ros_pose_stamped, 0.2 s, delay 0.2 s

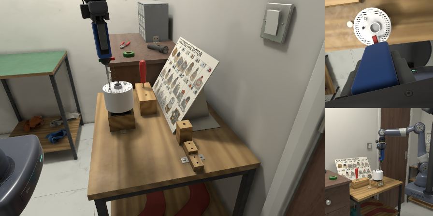R 405 233 321, 2 0 -100, 16 -99 0, 42. Base. Camera 435 -463 468, 20 85 -50, 97 -23 -1
pose: {position: {x: 0.4053, y: 0.2331, z: 0.3207}, orientation: {x: -0.997, y: -0.082, z: -0.009, w: 0.001}}
gripper: {position: 0.0419}
base: {forward: 0.0000, left: 0.0000, turn_left: 0.000}

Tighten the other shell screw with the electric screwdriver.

pose: {position: {x: 0.4104, y: 0.2355, z: 0.3372}, orientation: {x: -0.996, y: -0.084, z: -0.010, w: 0.003}}
gripper: {position: 0.0319}
base: {forward: 0.0000, left: 0.0002, turn_left: 0.000}
